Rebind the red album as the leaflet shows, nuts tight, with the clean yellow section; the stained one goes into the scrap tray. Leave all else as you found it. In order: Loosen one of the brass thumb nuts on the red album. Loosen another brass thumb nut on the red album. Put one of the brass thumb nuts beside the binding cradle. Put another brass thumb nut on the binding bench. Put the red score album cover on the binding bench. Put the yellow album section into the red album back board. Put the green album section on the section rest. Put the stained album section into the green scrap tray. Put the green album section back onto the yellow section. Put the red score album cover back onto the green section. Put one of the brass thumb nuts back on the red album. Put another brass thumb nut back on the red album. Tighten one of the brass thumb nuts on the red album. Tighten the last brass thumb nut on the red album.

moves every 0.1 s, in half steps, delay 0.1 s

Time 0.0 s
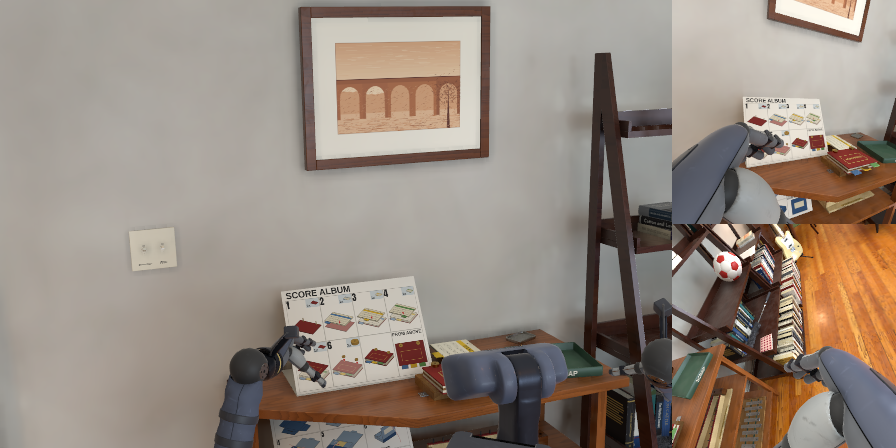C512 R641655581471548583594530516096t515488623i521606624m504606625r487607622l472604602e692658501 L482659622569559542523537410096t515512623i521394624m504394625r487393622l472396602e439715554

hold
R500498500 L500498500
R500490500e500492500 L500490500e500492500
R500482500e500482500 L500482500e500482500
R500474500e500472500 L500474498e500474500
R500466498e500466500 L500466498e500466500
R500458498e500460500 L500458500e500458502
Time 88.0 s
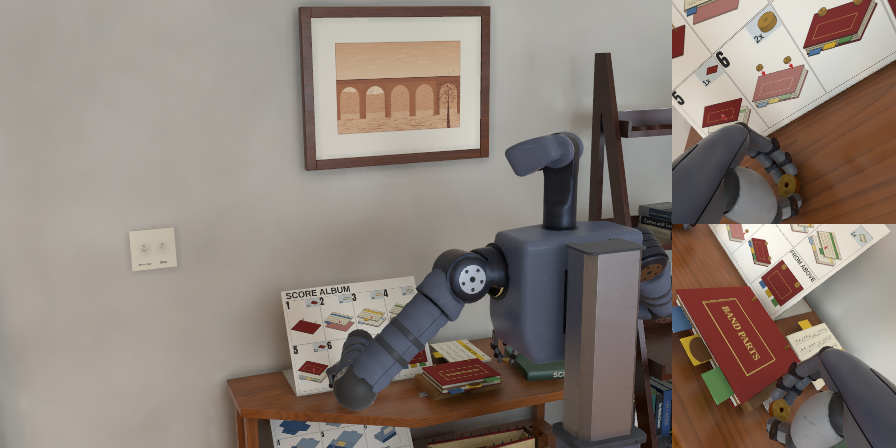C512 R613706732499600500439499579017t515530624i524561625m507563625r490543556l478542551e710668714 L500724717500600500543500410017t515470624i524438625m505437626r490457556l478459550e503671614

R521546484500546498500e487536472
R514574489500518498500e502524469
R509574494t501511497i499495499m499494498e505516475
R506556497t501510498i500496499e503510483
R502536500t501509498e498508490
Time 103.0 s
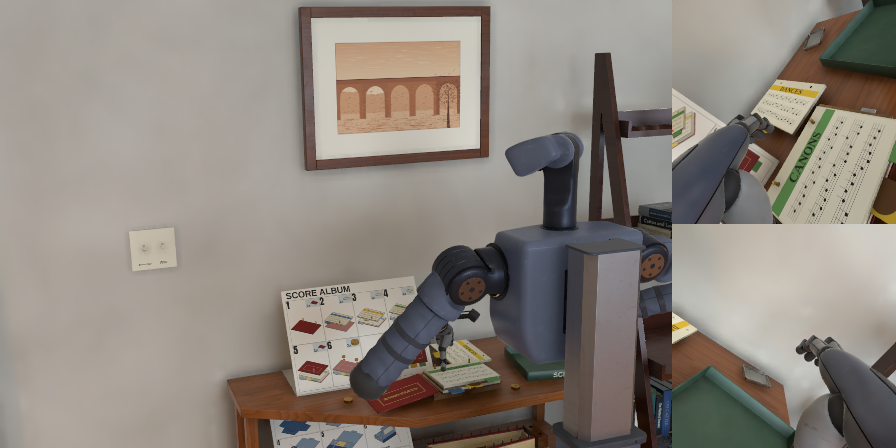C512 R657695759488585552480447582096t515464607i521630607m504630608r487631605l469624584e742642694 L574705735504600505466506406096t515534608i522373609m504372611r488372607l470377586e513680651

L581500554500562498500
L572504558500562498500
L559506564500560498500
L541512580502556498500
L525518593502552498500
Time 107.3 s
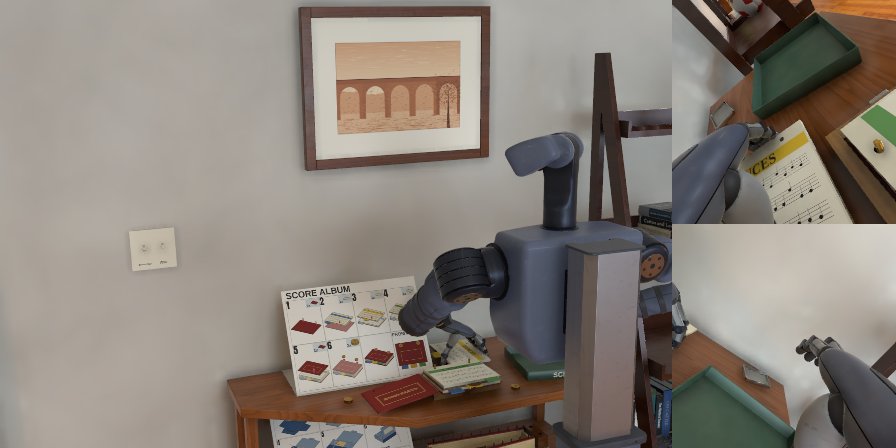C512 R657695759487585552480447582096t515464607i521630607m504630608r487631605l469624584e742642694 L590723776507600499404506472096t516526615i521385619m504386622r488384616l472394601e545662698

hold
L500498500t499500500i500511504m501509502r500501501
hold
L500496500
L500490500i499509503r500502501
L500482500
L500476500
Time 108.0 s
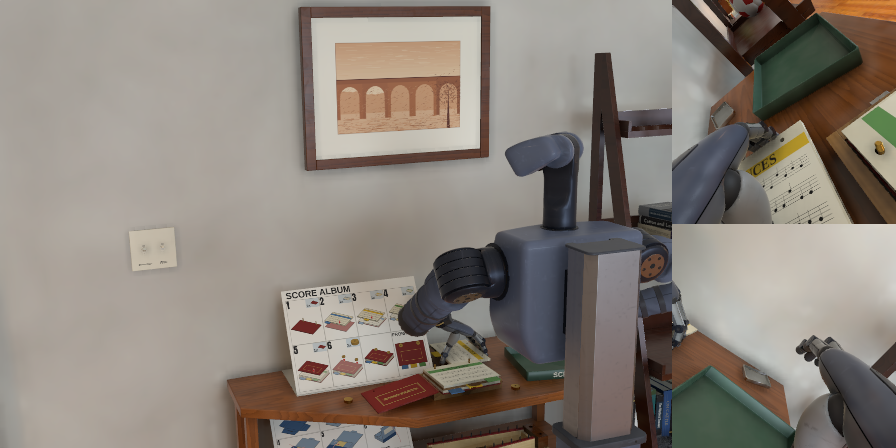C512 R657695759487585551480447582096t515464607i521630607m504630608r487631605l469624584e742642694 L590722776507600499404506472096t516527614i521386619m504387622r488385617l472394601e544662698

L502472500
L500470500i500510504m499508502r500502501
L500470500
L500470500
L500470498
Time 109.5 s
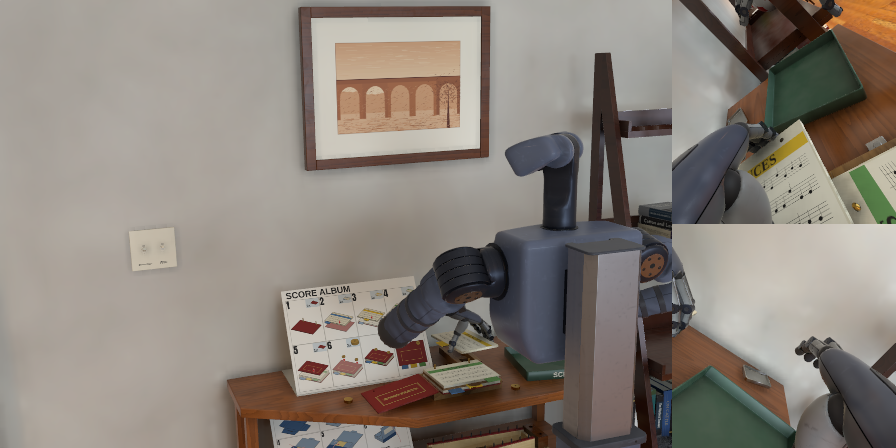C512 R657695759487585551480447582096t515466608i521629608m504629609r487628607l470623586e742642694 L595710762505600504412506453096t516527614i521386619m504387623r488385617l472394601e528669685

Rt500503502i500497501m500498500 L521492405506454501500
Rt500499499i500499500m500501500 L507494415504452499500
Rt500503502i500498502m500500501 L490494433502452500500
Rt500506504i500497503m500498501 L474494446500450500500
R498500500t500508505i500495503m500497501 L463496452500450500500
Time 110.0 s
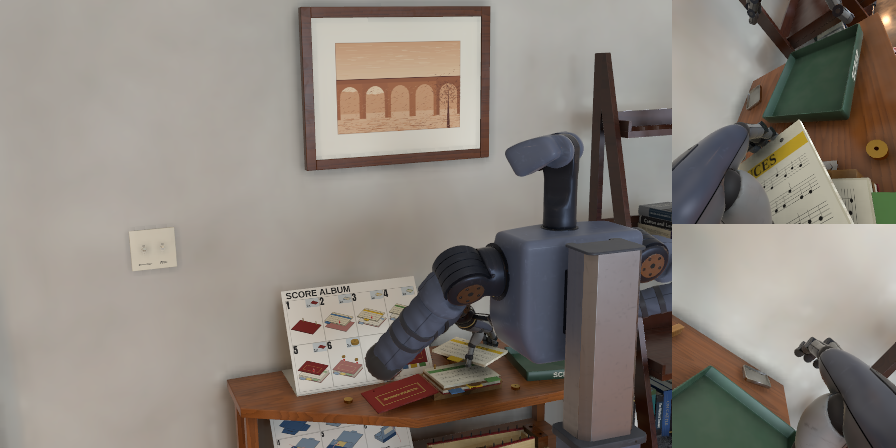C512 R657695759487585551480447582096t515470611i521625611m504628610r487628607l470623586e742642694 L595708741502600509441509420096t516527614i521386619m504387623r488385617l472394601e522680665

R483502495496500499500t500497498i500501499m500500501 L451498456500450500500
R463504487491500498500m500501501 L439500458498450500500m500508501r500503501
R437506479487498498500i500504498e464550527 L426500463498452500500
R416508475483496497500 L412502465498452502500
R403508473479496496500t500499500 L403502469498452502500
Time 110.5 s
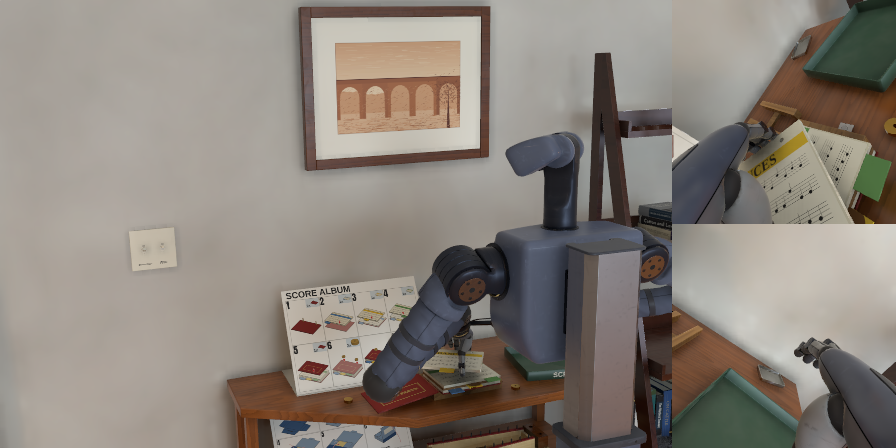C512 R647696756488589545478454586096t515467609i521627610m504628611r487628607l470623586e738648697 L579708731499600509479509403096t516527614i521386619m504388623r488386617l472394601e520684650

R401510470479496496500 L398502474498456500500
R403510469479496496500 L396502477500458500500
R403510469479496496500e402560543 L396504477500458502500
R403510469479496496500 L396504479498466502500
R403510471479496496500 L397506481498478502500
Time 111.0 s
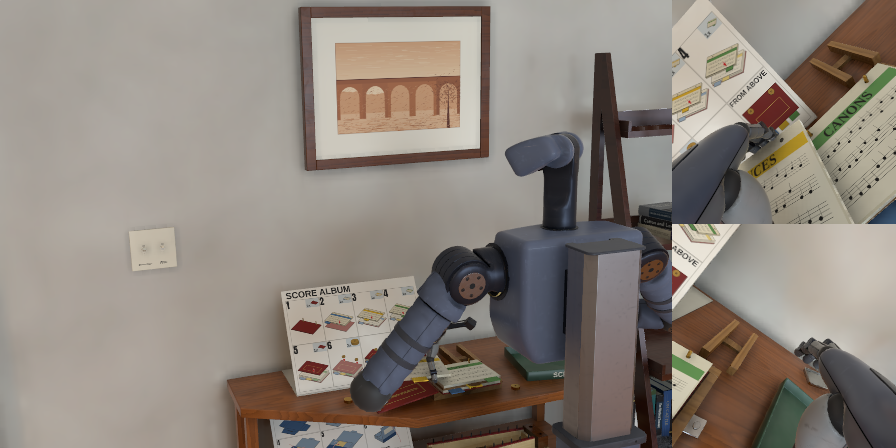C512 R620699747490596526474473592096t515466609i521627610m504628611r487628607l470623586e715669708 L551708724496600508520509402096t516527614i521386619m504388622r488386617l472394601e512681634

R403512469477494496500 L397508481498488500500
R403512469477494496500e393526524 L397510481500492500500
R403512471481496497500e393520518 L397510481500492502500
R405516471487498498500e397518505 L399510482500492502500
R407520469e403518494 L416506485
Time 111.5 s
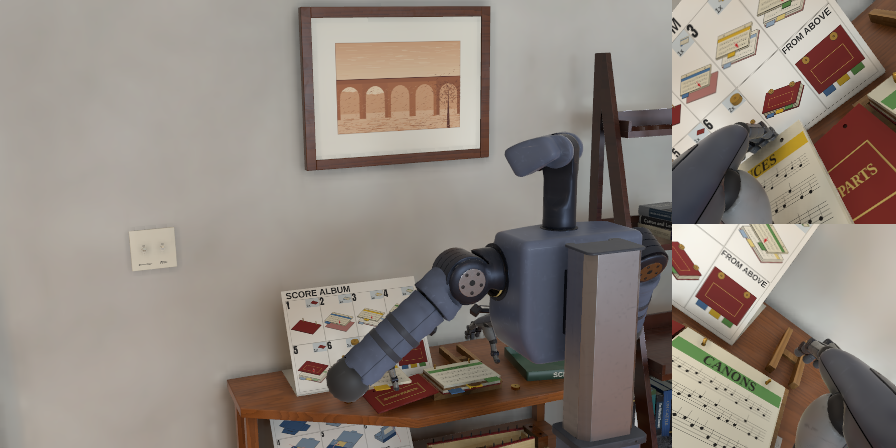C512 R590704737493600505469493595096t515466609i521627610m504628611r487628607l470623586e680679715 L520711719494600507532509405096t516527614i521386619m504388622r488386617l472394601e497665618

R409522468498500500500e408514489 L437504489500496500500
R426520473 L464502492
R448516483 L487500498
R472510491 L500498500
hold
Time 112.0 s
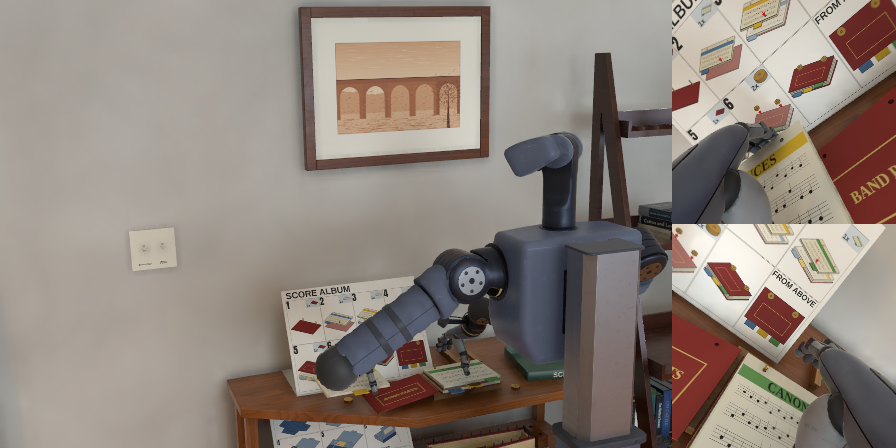C512 R573709731494600504469494595096t515466609i521627610m504628611r487628607l470623586e662682712 L511712717495600507533509406096t516527614i521386619m504388622r488386617l472394601e494659615

hold
hold
R502512500500498500500t500501502i500498502m500498502r500498502l500499501
R504526501500496500500t500503502i500498501m500499501l500499502
R504536501t500506504i500496502m500497501 Lt497498501i501510504m500507501r501503501
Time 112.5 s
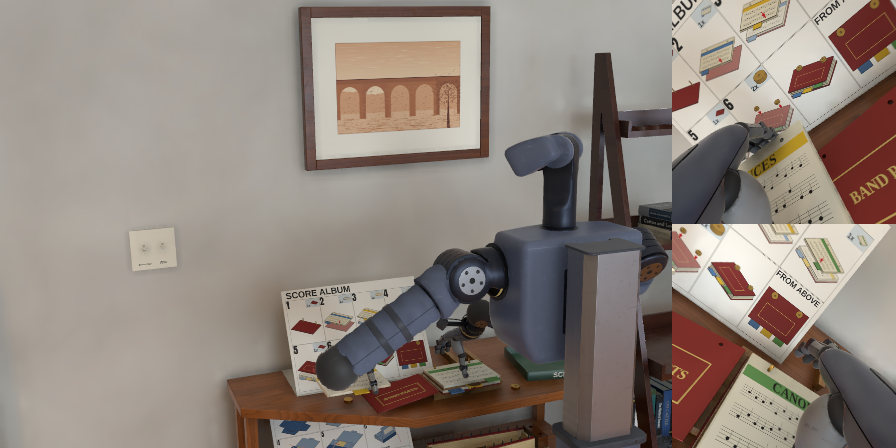C512 R573711731493600504468494595096t515467610i521626611m504627612r487627608l470622587e663682712 L511712717494600507533509406096t516527614i521386619m504388622r488386617l472394601e494659615

R502536500t500501500i500499500m500499500
R500530498
R500520500t500498499i500501500l500501499
hold
R500502500
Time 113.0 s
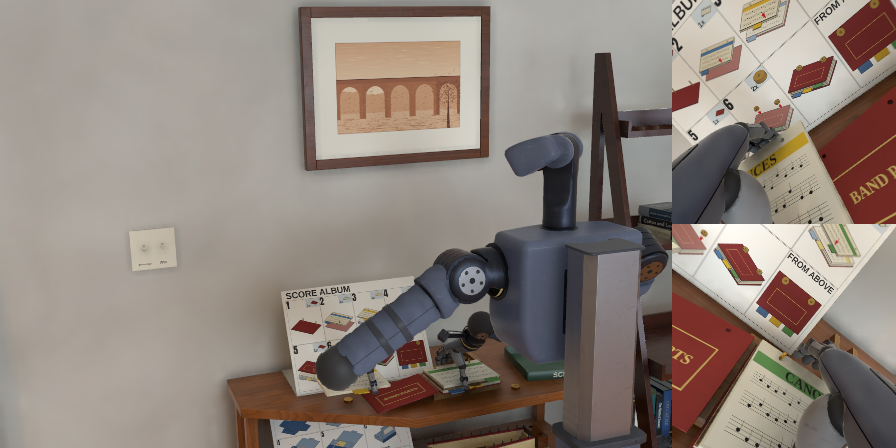C512 R573718732494600504467494594096t515469611i521625611m504625612r488626609l470621589e665684710 L511712717494600507533509406096t515527614i522386619m504387622r488386617l472394601e494659615

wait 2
Rt500503502i500496503m500496503r500495504l501496504
Rt500505503i500495504m500496504r500494504l501495505
Ri500495504m500496504r500494504 Lt499498501i499510504
Rt500499500i500495504m500495504r500494504l501496503
Rt499497498i500495504m500494504l501496504
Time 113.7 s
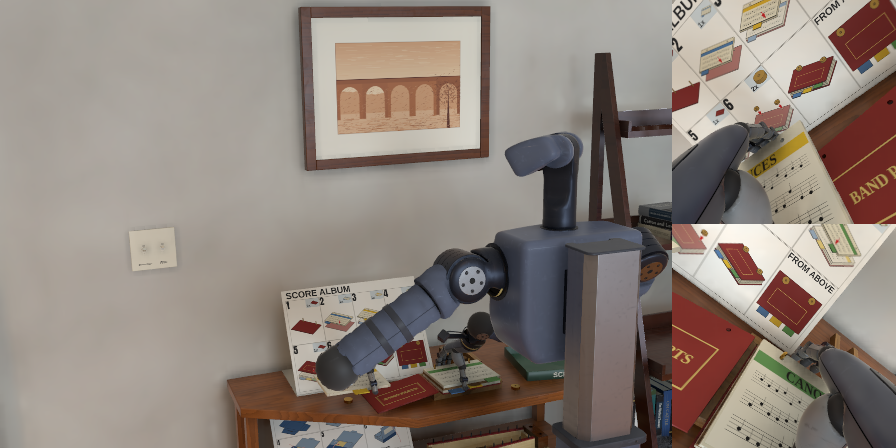C512 R573718731493600504467494594096t516472613i521620615m504622616r488620613l471617592e665684710 L511712717494600507533509406096t516527614i521386619m504387622r488386617l472394601e494659615

Ri500499500m500494504r500495503
Ri500501499m500495504r500501499l500496504
Rt500502502i500496502m500499500r500499500l500495504
Rt500507504i500493504m500498499
Rt500511506i500490504m500497499
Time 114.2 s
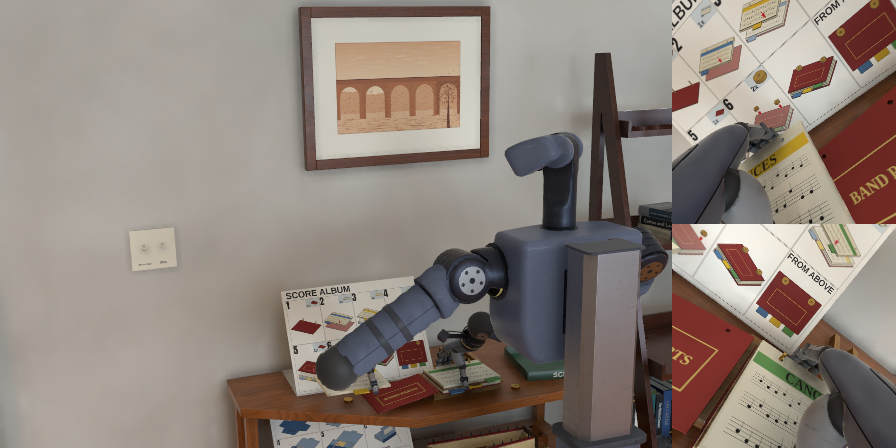C512 R573718732493600504467494594096t515470613i521617617m504617620r488617615l472610599e665684710 L511712717494600507533509406096t516527614i521386620m504387622r488386617l472394601e494659615

Ri500491504m500496501
Rt500509504i500489505m500493503r500498501l500497502
Rt500506503m500492503
Ri500488505
Rr500497501
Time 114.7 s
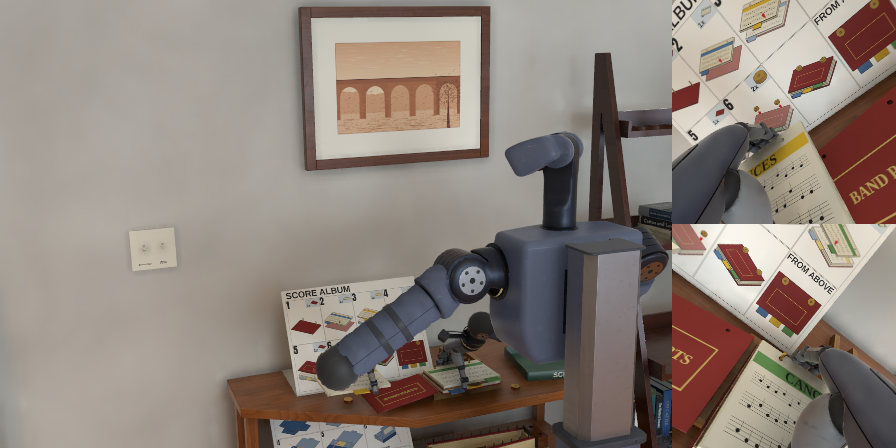C512 R573718732493600504467494594096t515478617i521617618m504615620r488616616l472606601e665684710 L511712717494600507533509406096t516527614i521386620m504387622r488386617l472394601e494659615

R500500500t500504501
hold
Rt499503501i499488505
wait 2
Rt499502500i500487505
R500498500 Lt497498501i501510504
R500492500e498494509
R500484500
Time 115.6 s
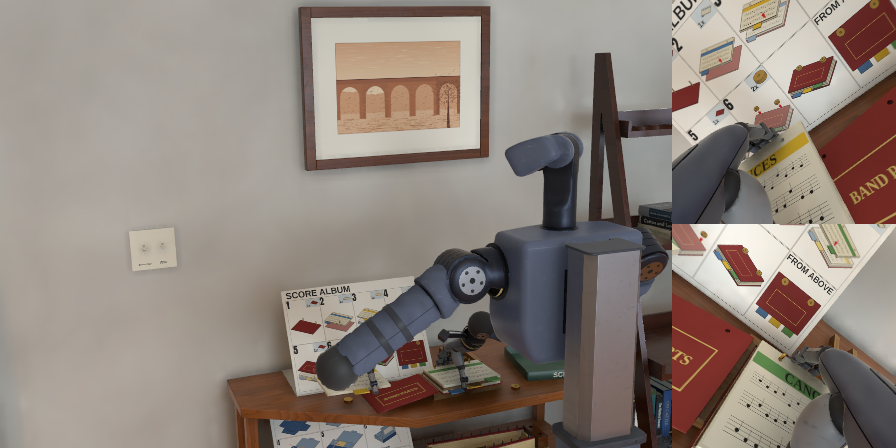C512 R573718732493600504467494594096t516478617i521616619m504615621r488616616l472606601e665683710 L511712717494600507533509406096t516527614i522386620m504387622r488386617l472394601e494659615

R500476502
R500472500
R500470500
R500470500t496502501m501492502r501497501
R502474500
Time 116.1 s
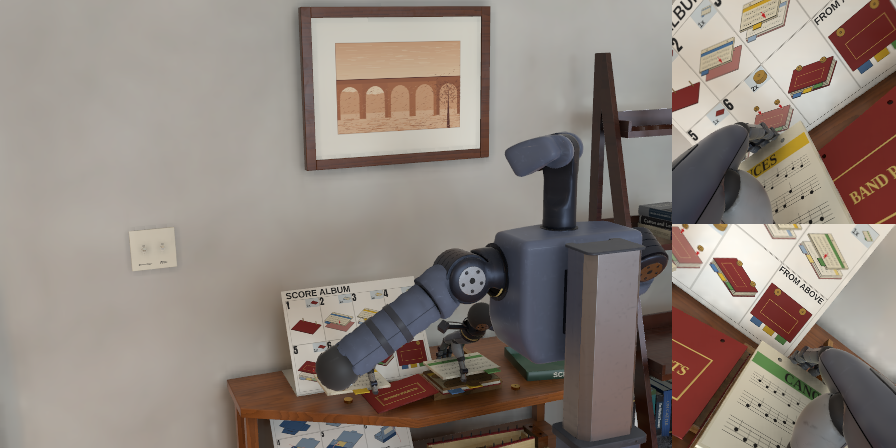C512 R573710732493600504467494594096t516478617i521616619m504615621r488615616l472606601e664682712 L511712717494600507533509406096t516527614i522386620m504387622r488386617l472394601e494659615

R502484500
hold
hold
hold
R519498505502488502500
R539498511503474504500
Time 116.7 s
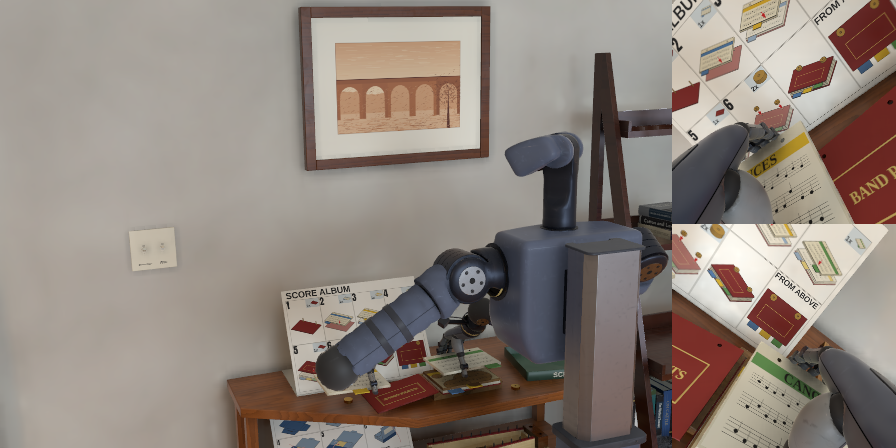C512 R573709732493600504467494594096t515477617i521616619m505614621r488615616l472606601e663682713 L511712717494600507533509406096t516527614i522386620m504387622r488386617l472394601e494659615

R549500521500462502500t499502500m500492502r500497502e589474528
R549500532500452500500e594460535
R547500536500446500500e596450535
R548500540498444500500r500495502
R543500545498444500500
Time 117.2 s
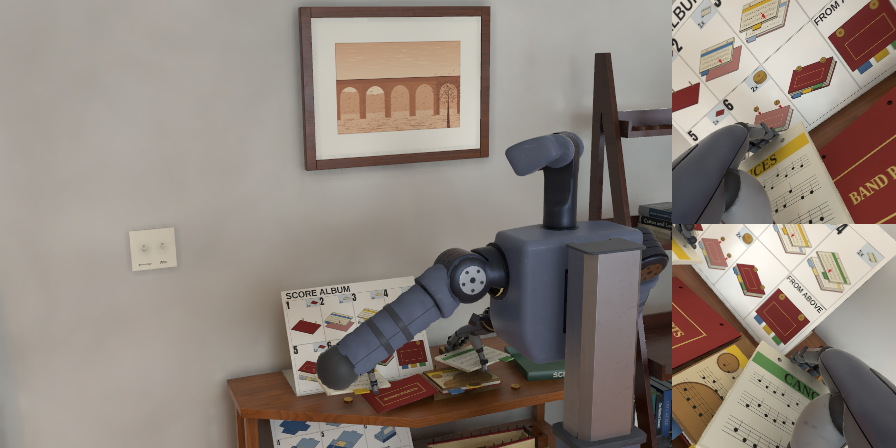C512 R586709739491600501431493572096t517477617i521616619m504614621r488615617l472606601e690671721 L511712717494600507533509406096t516527614i522386620m504387622r488386617l472394601e494659615

R538500550498444500500
R527502558498444500500t496503501
R515504568500446502500 Lt499498500i499511503r500503501
R502506579500448502500
R491506585500450500500
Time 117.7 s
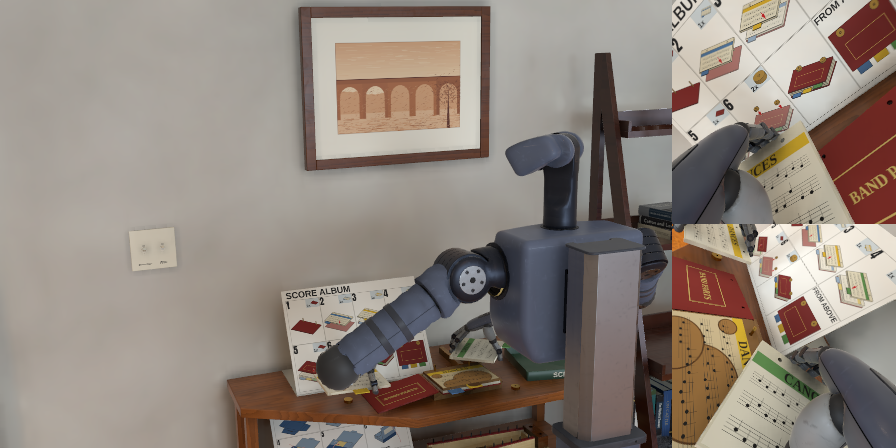C512 R593710752492600496406493532096t516478617i521616619m504614621r488614617l472606601e698657729 L511712717494600507533509406096t516527614i521386620m504387622r488386617l472394601e494659615

R485504586500452500500
R483504584500452500500
R485514574500456502500
R488532557500464502500
R494542536502478500500
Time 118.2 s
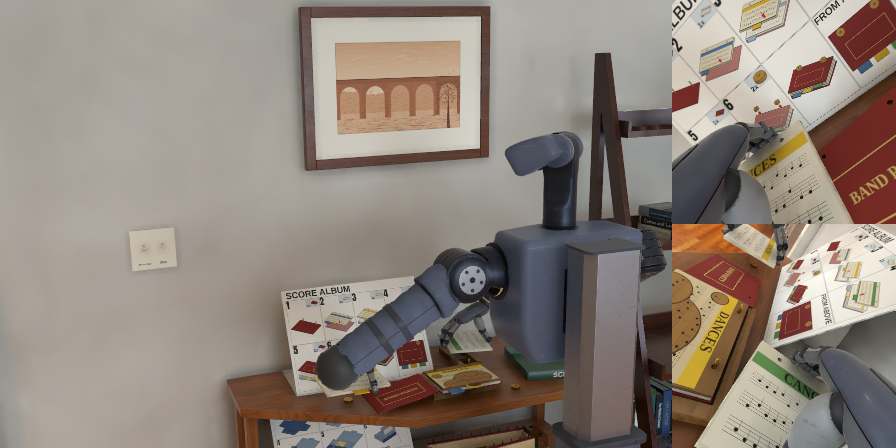C512 R590713776494599492401492485096t516478617i521616619m504614621r488614617l472606601e672653737 L511712717494600507533509406096t516527614i521386619m504387622r488386617l472394601e494659615

R499538514
R503530504502498500500
R502522500
R502512500
R500506500
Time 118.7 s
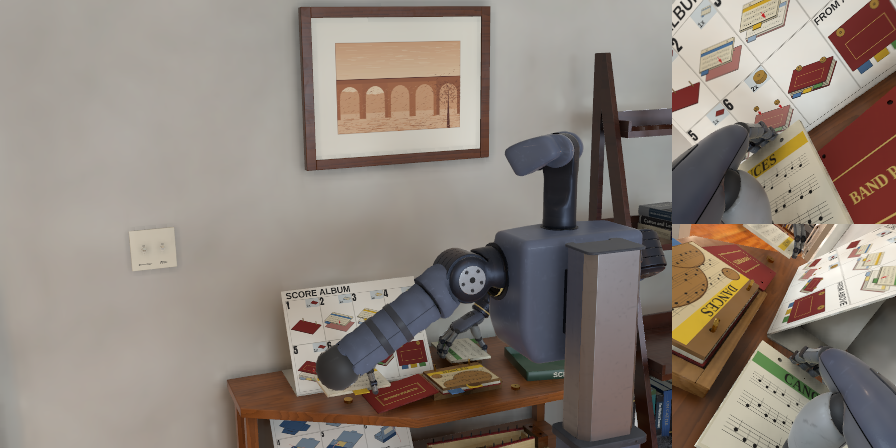C512 R589721779494599492403493478096t516478617i521616619m504614621r488614617l472606601e665655736 L511712717494600507533509406096t516527614i521386619m504387622r488386617l472394601e494659615

R500500500
hold
hold
Rt499501501i500494503m500496501r501497501
R500500500t501500500i500500501m500500501r500500501
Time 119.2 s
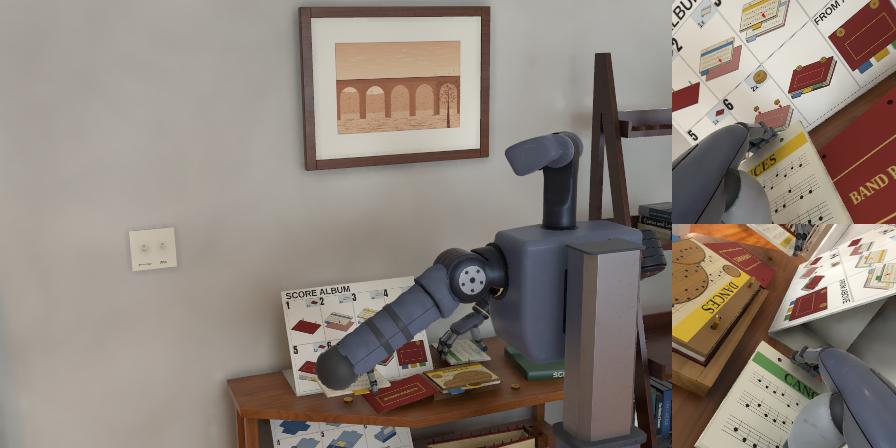C512 R589722779494600492403493478096t516477617i521616619m504614621r488615617l472606601e665655735 L511712717494600507533509406096t516527614i521386619m504387622r488386617l472394601e494659615

Rt499499499i500501499m500502499r500502499l500501499
Rt501498499i500502498m500503498r500503498l500503498
Rt501496497i500505496m500503496r500503497l500505497
Rt499493495i500507494m500508493r500507494l500511491
Rt497490490i500513487m500510491r500510492l498513487
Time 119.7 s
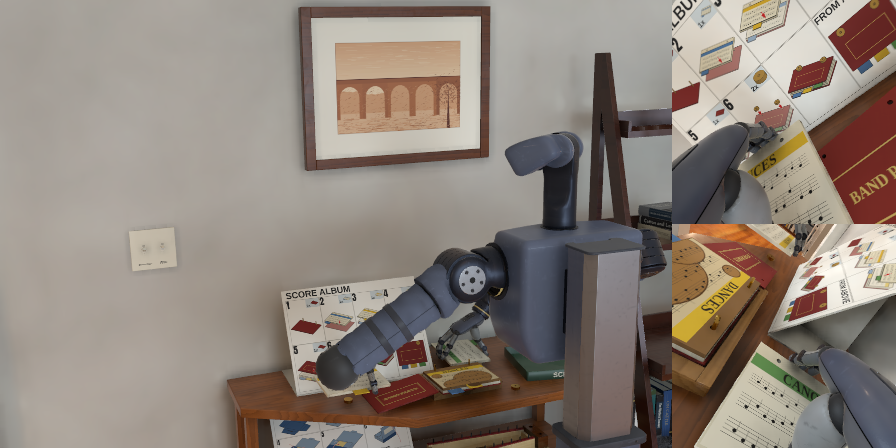C512 R589722779494600492403493478096t518473615i521619618m504618618r488618615l472610598e665655735 L511712717494600507533509406096t516527614i521386619m504387622r488386617l472394601e494659615

Rt497494494i500507492
Rt499499498i500504494
Ri500500499
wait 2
R500486500
R500462500
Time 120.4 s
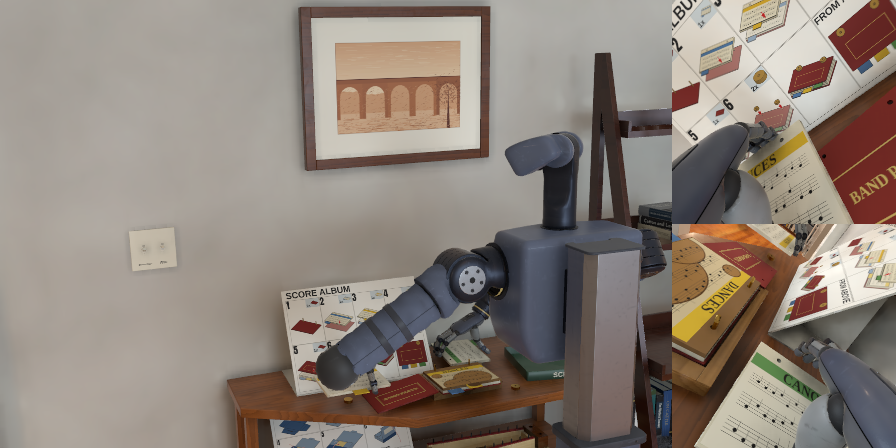C512 R589722779494600492403493478096t515466609i521627609m504628610r488628607l471620589e666655736 L511712717494600507533509406096t516527614i521386619m504387622r488386617l472394601e494659615

R503440493500506500500
R508426478500514500500e573476511
R515436459500528500500
R519468437500544498500
R519492425500554498500
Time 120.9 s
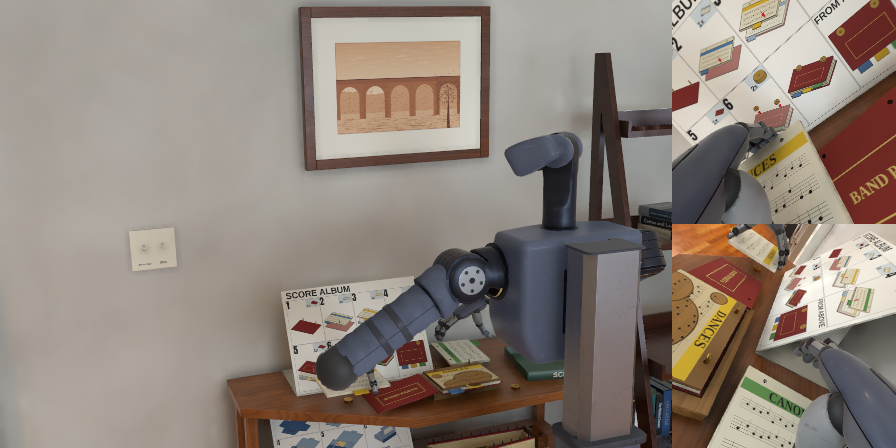C512 R591707775494600494401493489096t515466609i521627609m504628610r488628607l471620589e680651737 L511712717495600507533508406096t516527614i521386619m504387622r488386617l472394601e494659615

R514496422500556500500e575506476
R508496423500554500500
R496500423500556500500
R482504426500560500500
R466506429500564500500
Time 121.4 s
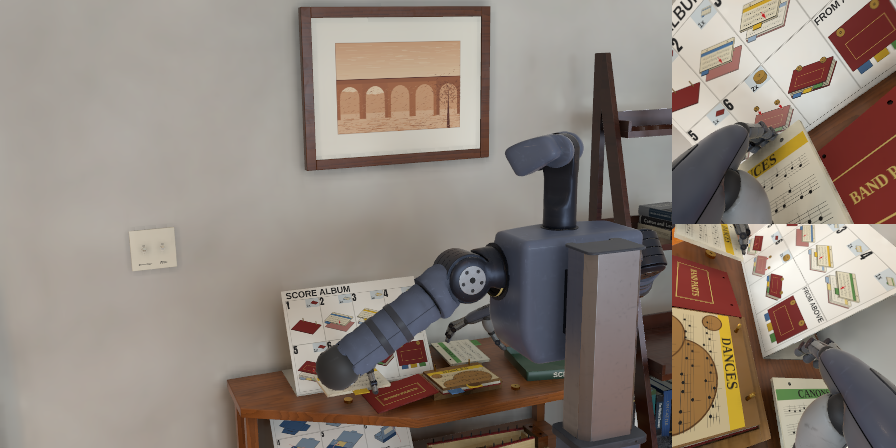C512 R593706752493600498411494545096t515466609i521627609m504628610r488628607l471620589e697657730 L511712717494600507533509406096t516527614i521386619m504387622r488386617l472394601e494659615

R451508434500568500500
R437512436500570500500
R430512440502568500500
R436512449502558498500
R450508462500542498500
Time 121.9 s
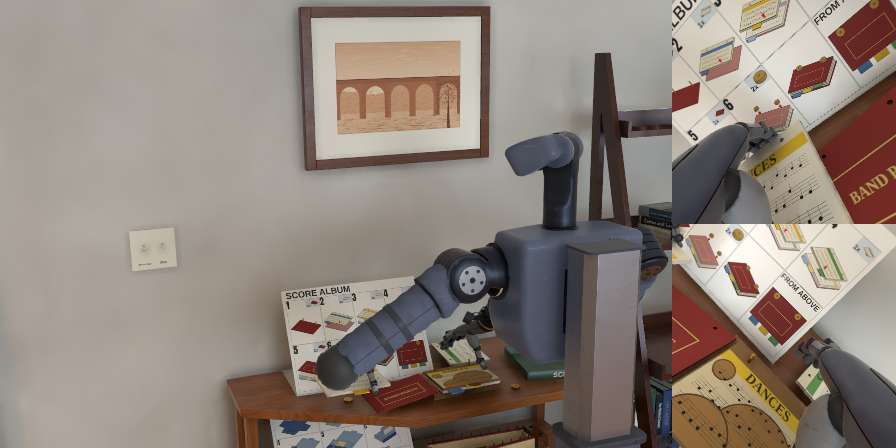C512 R580709737492600502449494586096t515466609i521627609m504628610r488628607l471620589e677674722 L511712717494600507533508406096t516527614i521386619m504387622r488386617l472394601e494659615

R469506477500526498500
R488504490
Li501510504r500503501
hold
hold
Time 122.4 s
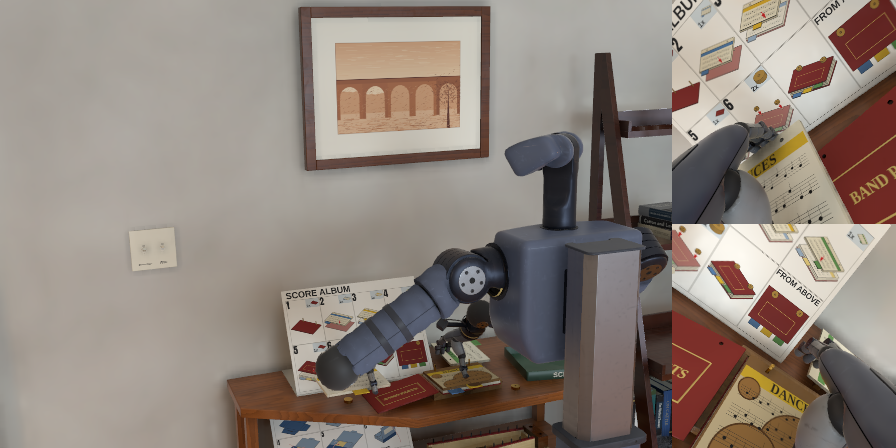C512 R573710731493600504469494595096t515466609i521627609m504628610r488628607l471621589e663679716 L511712717494600507533509406096t516527614i521386619m504387622r488386617l472394601e494659615

R500514500t500501501i500499500r500498502l500501499e503498504
R500528500t500504503i500498502m500499501
R502536500t500501501i500500501m499500500
R502536500t500504503i500498502m500498501
R502530500t499500500i500499500m500499500
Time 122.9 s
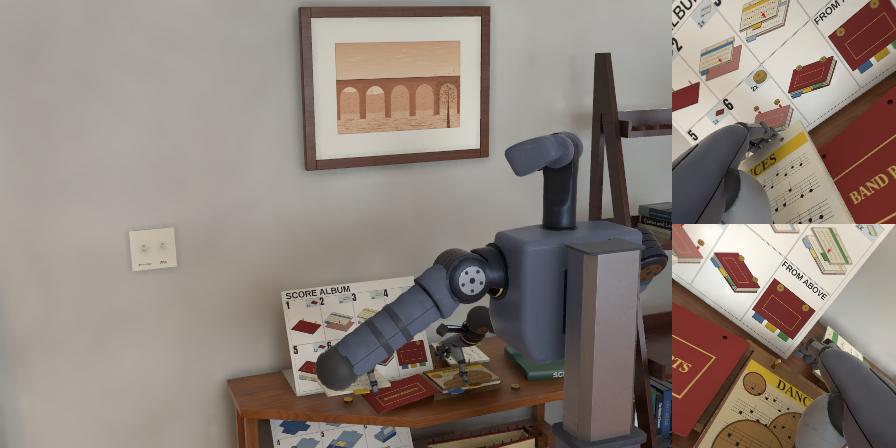C512 R573716731494600504468494595096t515469611i521626611m504627611r488626609l471621588e664680715 L511712717494600507533509406096t517525615i521385619m504387622r488386617l472394601e494659615

R502520500t500504503i500497502m500498501
R500510500t500499500i500499501m500501500
R500504500t501503502i500497502m500500501
Rt501498499i500501499
Rt501498499m500499501
